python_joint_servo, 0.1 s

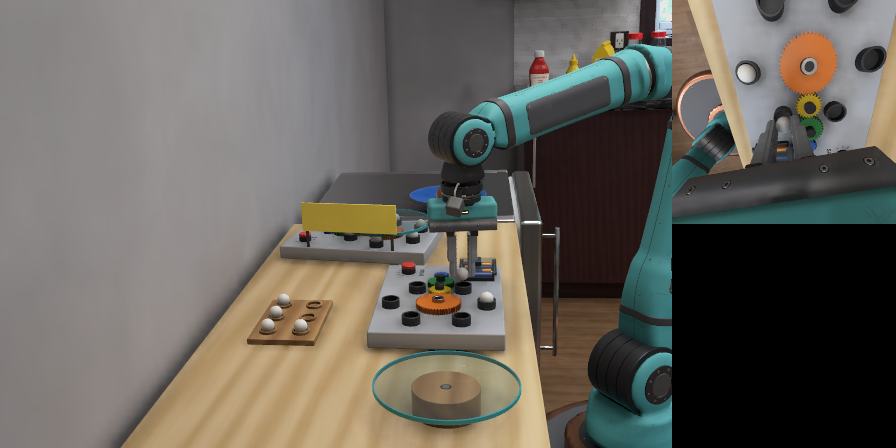R joints -42 -19 120 0 79 116, 355 265 931, 0 0 -100, 96 27 0, 19. Camera 142 1534 1392, 31 -91 -28, -95 -31 -6
arm.servo_j([-0.734, -0.334, 2.099, -0.002, 1.376, 2.033])
arm.gripper.move(0.019)

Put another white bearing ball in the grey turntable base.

arm.servo_j([-0.735, -0.334, 2.104, -0.002, 1.371, 2.034])
arm.gripper.move(0.000)
